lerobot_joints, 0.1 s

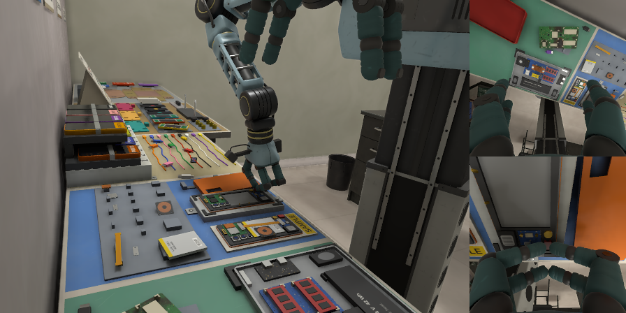R joints 37 81 -108 133 -143 53 -1, 129 -270 17, -17 6 -98, -32 -95 0, 3, tips 19 -9 110, 19 10 110, -19 8 108, -19 -7 109. L joints 89 19 -76 93 -90 104 -16, 449 22 350, 0 0 -100, 0 -100 0, 112, tips 19 66 131, 19 -66 131, -19 -66 131, -19 66 131. Torso joints 809. Base. Camera 726 201 356, -68 -66 -32, -71 70 7
{"right_j1.pos": 37.2, "right_j2.pos": 81.0, "right_j3.pos": -108.0, "right_j4.pos": 133.2, "right_j5.pos": -142.8, "right_j6.pos": 52.9, "right_j7.pos": -1.1, "right_grip.pos": 3, "right_thumb_x.pos": 18.6, "right_thumb_y.pos": -9.4, "right_thumb_z.pos": 109.6, "right_index_x.pos": 18.6, "right_index_y.pos": 9.9, "right_index_z.pos": 109.7, "right_middle_x.pos": -18.6, "right_middle_y.pos": 8.4, "right_middle_z.pos": 108.4, "right_ring_x.pos": -18.6, "right_ring_y.pos": -7.5, "right_ring_z.pos": 108.7, "left_j1.pos": 89.2, "left_j2.pos": 19.0, "left_j3.pos": -76.3, "left_j4.pos": 93.2, "left_j5.pos": -90.1, "left_j6.pos": 103.5, "left_j7.pos": -15.9, "left_grip.pos": 100, "left_thumb_x.pos": 18.6, "left_thumb_y.pos": 66.1, "left_thumb_z.pos": 131.0, "left_index_x.pos": 18.6, "left_index_y.pos": -66.1, "left_index_z.pos": 131.0, "left_middle_x.pos": -18.6, "left_middle_y.pos": -66.1, "left_middle_z.pos": 131.0, "left_ring_x.pos": -18.6, "left_ring_y.pos": 66.2, "left_ring_z.pos": 131.0, "t1.pos": 809.3, "forward.pos": 0.0, "left.pos": 0.0, "turn_left.pos": 0.0}

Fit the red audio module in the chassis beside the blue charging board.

{"right_j1.pos": 37.2, "right_j2.pos": 81.0, "right_j3.pos": -108.0, "right_j4.pos": 133.2, "right_j5.pos": -142.7, "right_j6.pos": 52.9, "right_j7.pos": -1.1, "right_grip.pos": 7, "right_thumb_x.pos": 18.6, "right_thumb_y.pos": -11.5, "right_thumb_z.pos": 109.7, "right_index_x.pos": 18.6, "right_index_y.pos": 11.9, "right_index_z.pos": 109.7, "right_middle_x.pos": -18.6, "right_middle_y.pos": 11.2, "right_middle_z.pos": 108.4, "right_ring_x.pos": -18.6, "right_ring_y.pos": -11.1, "right_ring_z.pos": 108.7, "left_j1.pos": 89.2, "left_j2.pos": 19.0, "left_j3.pos": -76.3, "left_j4.pos": 93.2, "left_j5.pos": -90.1, "left_j6.pos": 103.5, "left_j7.pos": -15.9, "left_grip.pos": 100, "left_thumb_x.pos": 18.6, "left_thumb_y.pos": 66.1, "left_thumb_z.pos": 131.0, "left_index_x.pos": 18.6, "left_index_y.pos": -66.1, "left_index_z.pos": 131.0, "left_middle_x.pos": -18.6, "left_middle_y.pos": -66.1, "left_middle_z.pos": 131.0, "left_ring_x.pos": -18.6, "left_ring_y.pos": 66.2, "left_ring_z.pos": 131.0, "t1.pos": 809.3, "forward.pos": -0.3, "left.pos": -0.1, "turn_left.pos": 0.0}
